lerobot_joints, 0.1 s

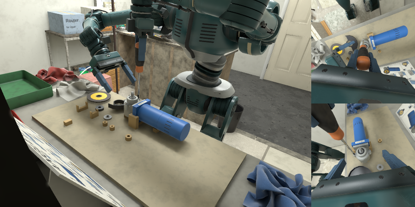R joints 67 62 -77 115 -65 51 -53, 396 -108 136, -1 77 -64, 100 2 0, 110. L joints 102 6 -83 97 -77 96 -119, 356 -60 243, 0 0 -100, 53 85 0, 29. Torso joints 422. Base. Camera 875 406 438, -71 -52 -47, -62 78 7
{"right_j1.pos": 66.6, "right_j2.pos": 61.9, "right_j3.pos": -77.1, "right_j4.pos": 115.5, "right_j5.pos": -65.4, "right_j6.pos": 51.0, "right_j7.pos": -53.0, "right_grip.pos": 100, "left_j1.pos": 102.1, "left_j2.pos": 5.5, "left_j3.pos": -83.3, "left_j4.pos": 97.4, "left_j5.pos": -77.1, "left_j6.pos": 95.9, "left_j7.pos": -118.5, "left_grip.pos": 26, "t1.pos": 422.0, "forward.pos": 0.0, "left.pos": 0.0, "turn_left.pos": 0.0}

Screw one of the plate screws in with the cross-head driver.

{"right_j1.pos": 66.6, "right_j2.pos": 61.9, "right_j3.pos": -77.0, "right_j4.pos": 115.5, "right_j5.pos": -65.4, "right_j6.pos": 51.0, "right_j7.pos": -53.0, "right_grip.pos": 100, "left_j1.pos": 101.0, "left_j2.pos": 5.4, "left_j3.pos": -82.5, "left_j4.pos": 97.3, "left_j5.pos": -77.9, "left_j6.pos": 97.1, "left_j7.pos": -144.6, "left_grip.pos": 0, "t1.pos": 421.7, "forward.pos": 0.0, "left.pos": 0.3, "turn_left.pos": 0.0}
